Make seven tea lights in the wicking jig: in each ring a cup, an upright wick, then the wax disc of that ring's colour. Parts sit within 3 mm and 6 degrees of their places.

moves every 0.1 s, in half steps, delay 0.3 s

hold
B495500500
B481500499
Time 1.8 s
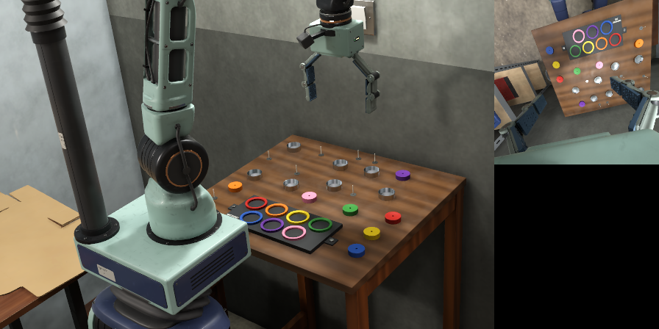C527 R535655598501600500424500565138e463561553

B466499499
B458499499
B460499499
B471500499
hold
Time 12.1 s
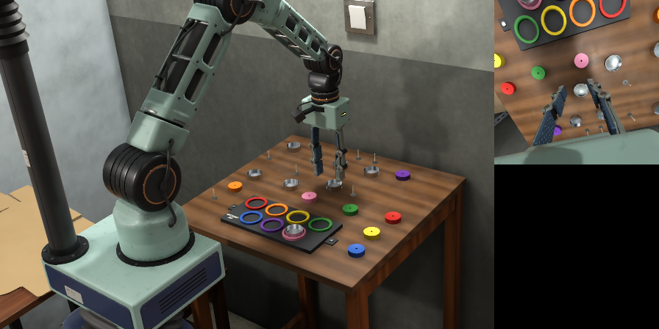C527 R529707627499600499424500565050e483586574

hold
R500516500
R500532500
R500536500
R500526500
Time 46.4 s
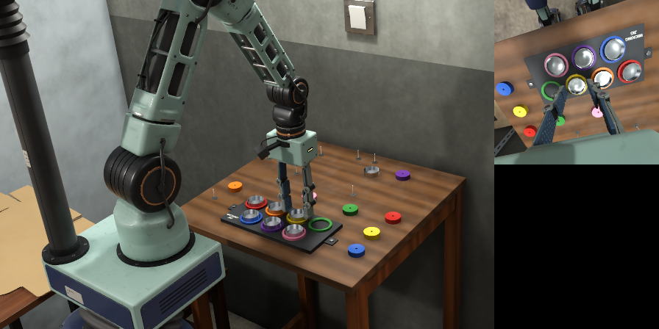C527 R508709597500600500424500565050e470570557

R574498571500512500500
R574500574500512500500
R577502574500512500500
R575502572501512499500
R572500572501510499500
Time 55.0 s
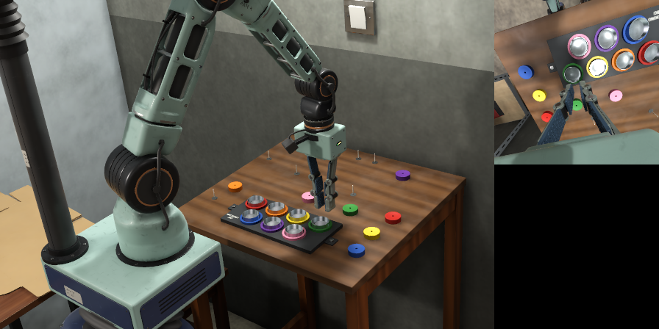C527 R525707596500600500424500565014e479575558

R545502572
R539504562
R529506544
R520506528
R509502513
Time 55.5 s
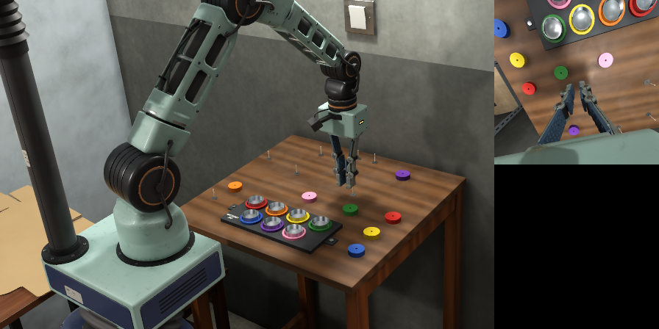C527 R538707615500600499424500565014e487584568

hold
R500500500
hold
R500502500
R500514500
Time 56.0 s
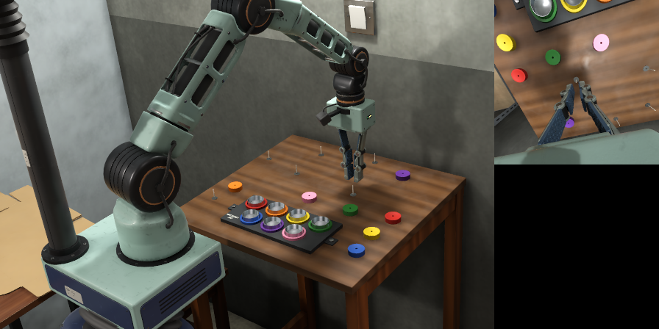C527 R543708622500600500424500565014e490589572

R500526500
R500528500
R500522500
R500514500
hold
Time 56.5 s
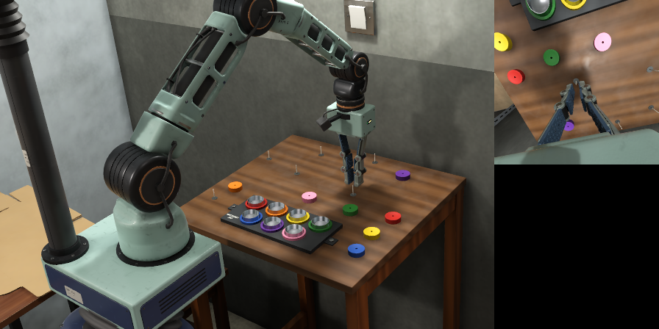C527 R543712622500600500424500565014e491591573

hold
R500498500
hold
hold
R500500500501500501486
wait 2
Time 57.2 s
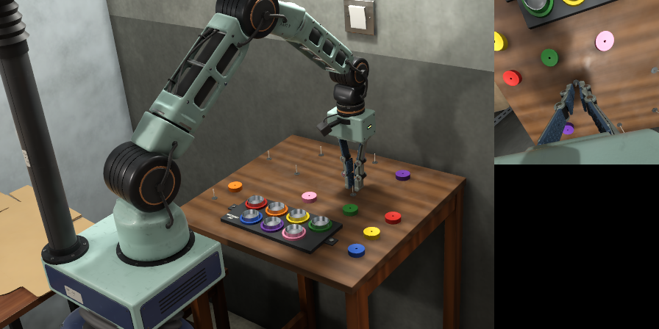C527 R543714622500600500424500565014e491592573

hold
hold
hold
R500488500
R500466500
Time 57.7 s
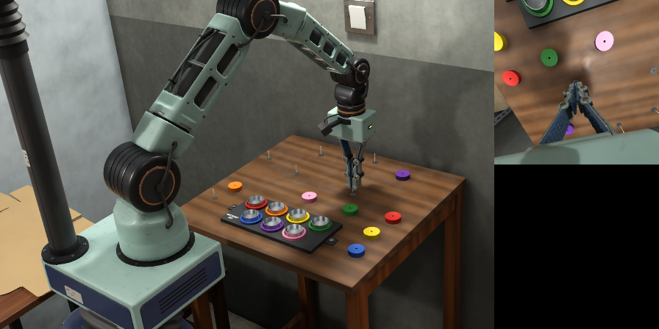C527 R543714622500600501424499565001e492592573

R487452485
R464452460
R443464439
R433482428
R429494424
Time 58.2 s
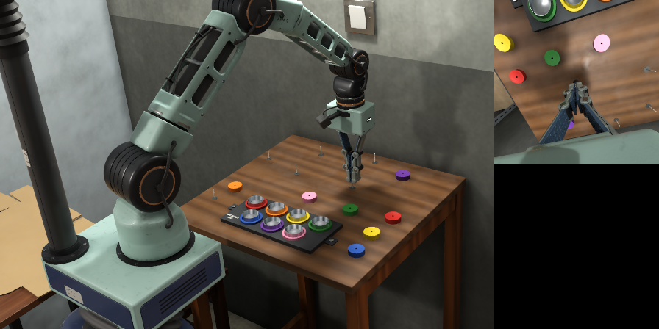C527 R541707619500600501424500565001e487585568

R431498422
R431500422
R428502422
R432502427
R440502436
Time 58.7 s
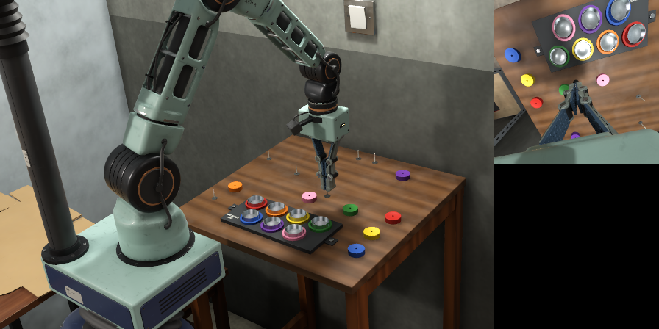C527 R524703602500600501424499565001e476573558

R453506448
R471512467
R485512484
hold
R499500499
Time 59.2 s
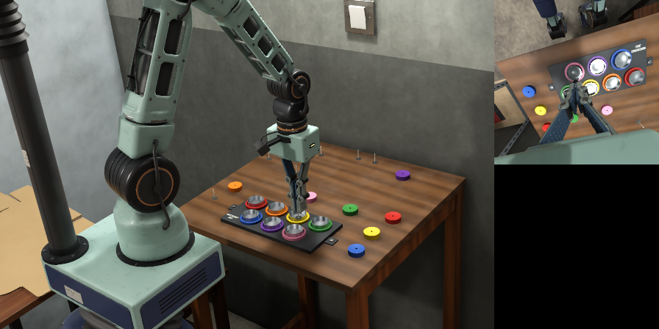C527 R507704583500600501424499565001e464566548

hold
hold
R499512501
R499522501
R500526500
R500522500
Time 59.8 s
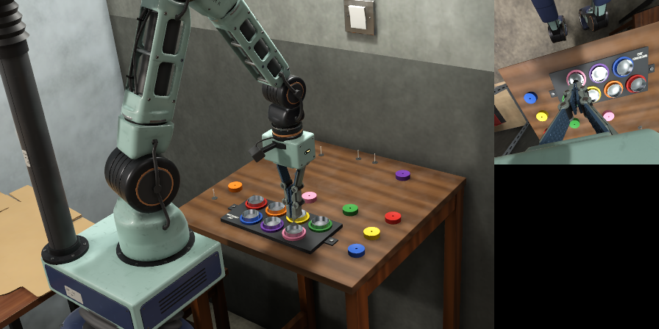C527 R505705581500600501424499565001e464565547

R500516500
R500510500
R500506500
hold
hold
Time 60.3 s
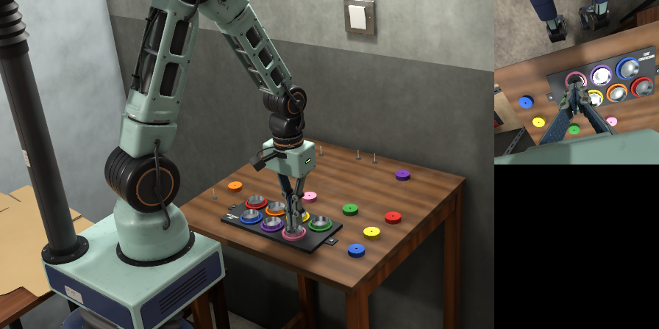C527 R505711581500600501424499565001e468568551

R500500500500498500510
R500500500500498500508
hold
hold
hold
hold
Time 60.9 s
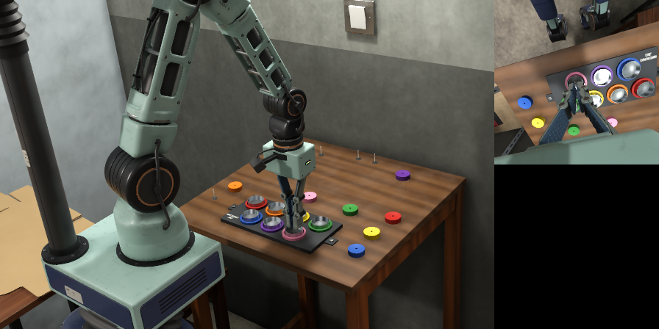C527 R505712581500600501424499565014e469568551

R501478504
R503458516
R511462552501500499500
R522480588503502497500
R525494606
R526498611503500497500
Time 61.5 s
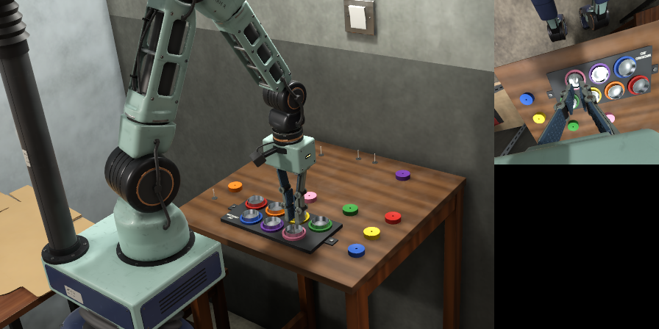C527 R505707583500600501424500564014e466566549

R526500611504500496500e530530548
R526502608504500496500
R525502609504500496500
R524500608504500496500
R525500606506500497500
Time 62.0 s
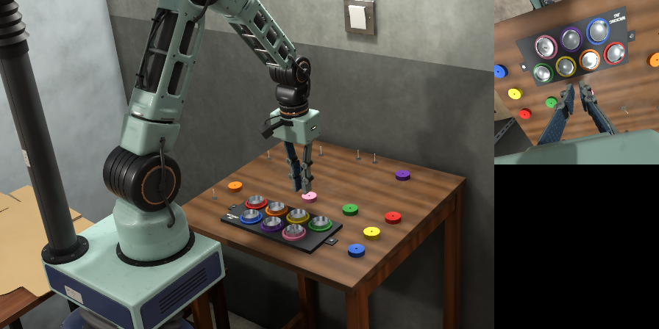C527 R512704613502600503424500565014e473574564

R528500609507500496500
R525502606
R525500606504500496500
R526500608506498495500
R526500608
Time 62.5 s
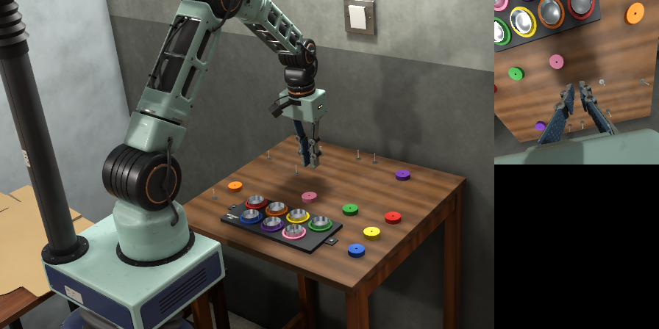C527 R519704640505600506424500565014e477583576

R524504599504500496500
R522508588504500496500
R515512562506500497500
R509514537
R503510516
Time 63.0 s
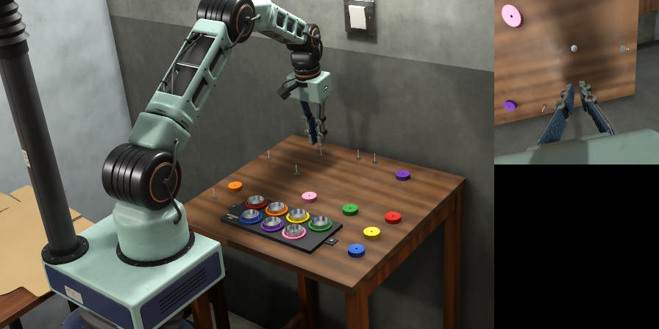C527 R526705671508599509424500565014e481605595

hold
R500500500501500499500
hold
hold
hold
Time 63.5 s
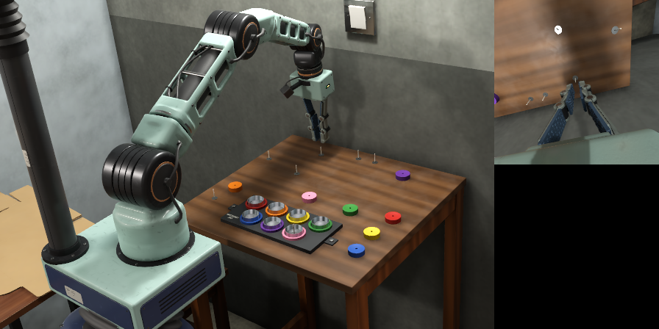C527 R528707678508599511424500565014e482610598

R500514500
R500528500
R500532500
R500524500
hold
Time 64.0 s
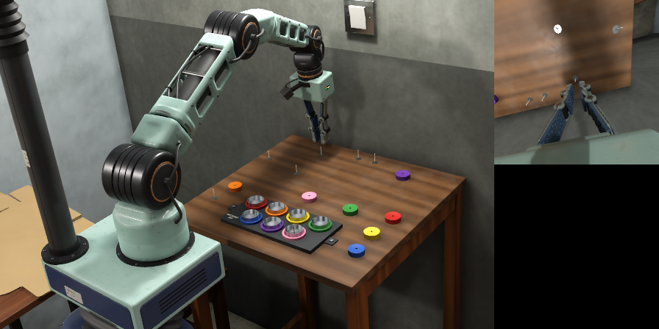C527 R528709678509599511424500565014e482610598

R500504500
hold
hold
R500500500500500500486
hold
hold
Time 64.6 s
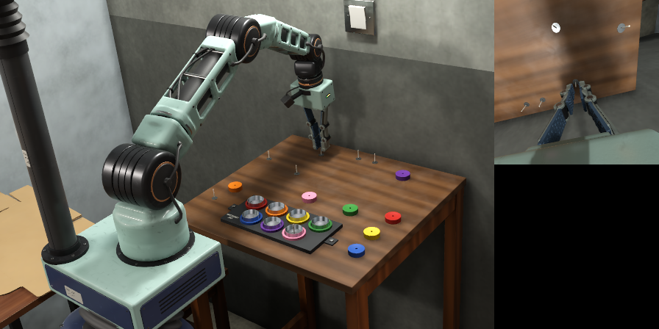C527 R528714678509599511424500565014e482612599

hold
hold
hold
R500486500
R500464500
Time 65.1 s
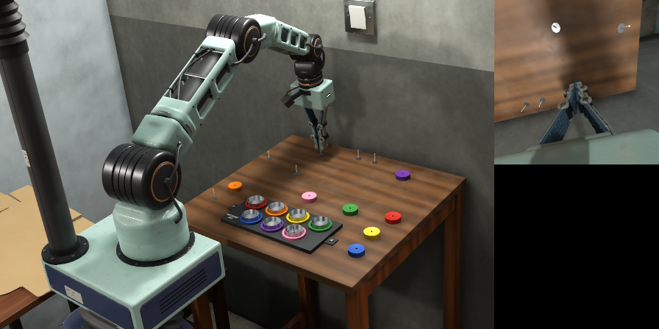C527 R528714678509599511424500565001e482612599

R491446481
R480440451
R469450423
R461474406
R460494399
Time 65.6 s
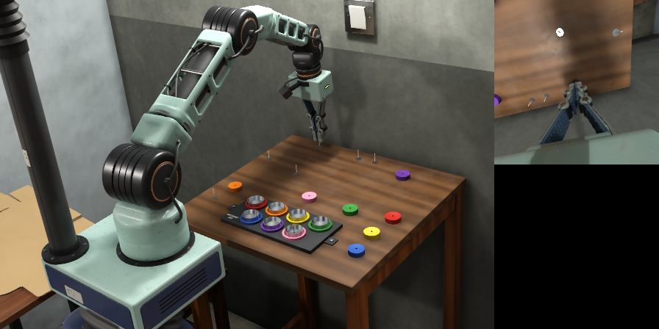C527 R527705675509599511424500565001e481607596

R460500399
R459502397
R458502396
R458500396
R459500397
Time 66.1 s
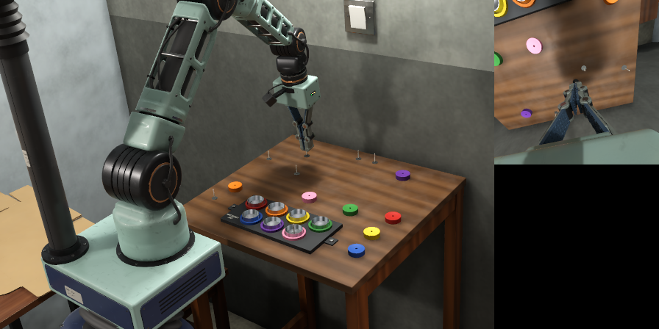C527 R515700646509599512424499565001e472580576

R458500398
R458500398
R459502400
R459502397
R462504403
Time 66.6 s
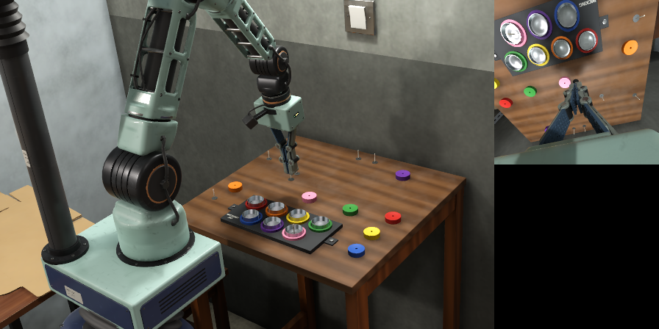C527 R503700618509599512424499565001e463568559

R465508413
R473514433
R484520458
R493518480
R497510494
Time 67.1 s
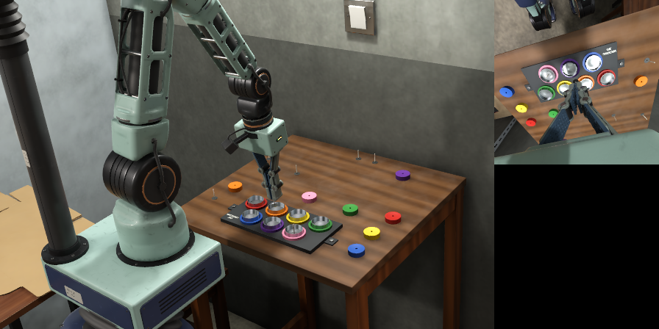C527 R494702595509599512424499565001e455563547

hold
hold
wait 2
R500512500
R500522500
R500524500
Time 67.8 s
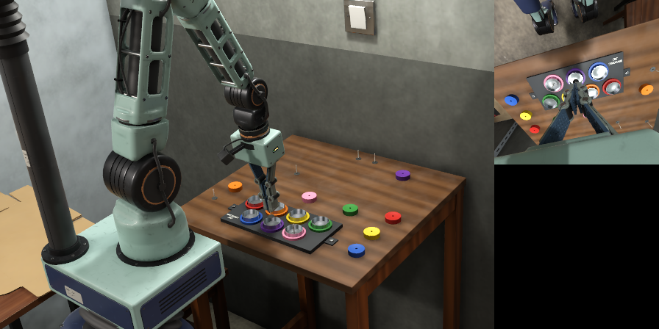C527 R492705591509599511424500565001e455563546

R500522500
R500516500
R500510500
R501506499
hold
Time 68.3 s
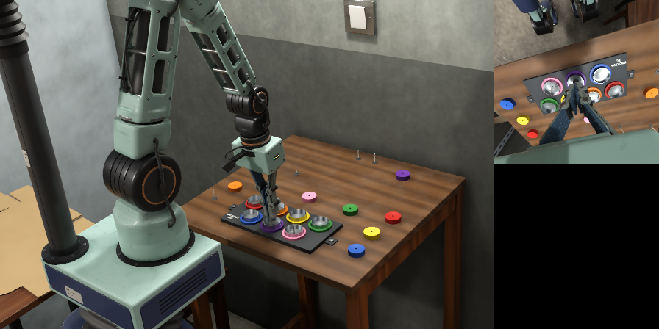C527 R492710591509599511424500565001e459565550

R500500500
hold
R500500500500500500510
R500500500500500500508
hold
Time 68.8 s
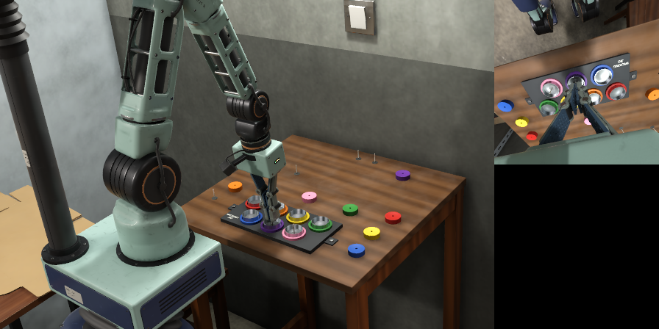C527 R492711591509599511424500565001e460565551

hold
hold
hold
hold
hold
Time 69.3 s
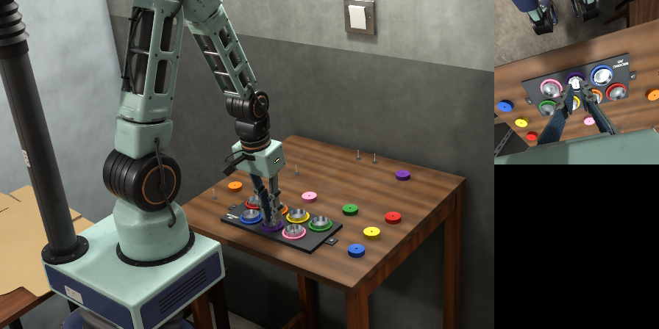C527 R492711591509599511424500565016e460565551

hold
R498482504
R492464512
R470468535497500503500
R448484562494500505500
R440494577494500505500
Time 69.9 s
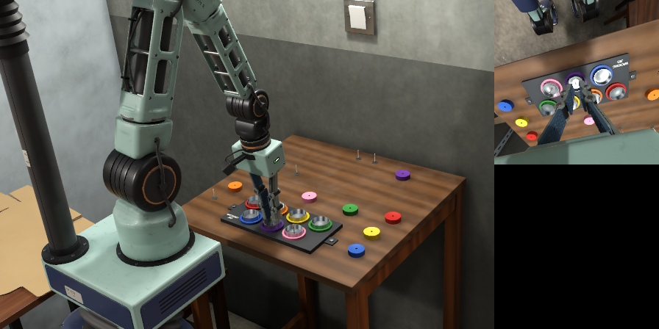C527 R492710591509599511424500565014e458564550

R436498578494500505500
R436500578496500504500
R437502580496500504500
R436500578494500505500
R439502576495500507500
